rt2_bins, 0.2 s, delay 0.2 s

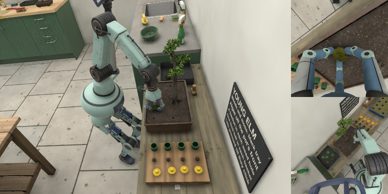R 393 -101 100, 1 0 -100, 60 80 0, 31, tips 0 -24 145, 20 11 144, -20 12 144. Base. Camera 772 -783 911, -39 62 -68, 89 43 -12

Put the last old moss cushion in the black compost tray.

0 128 128 128 128 128 128 233 128 134 127 122 125 126 134 125 126 128 128 128
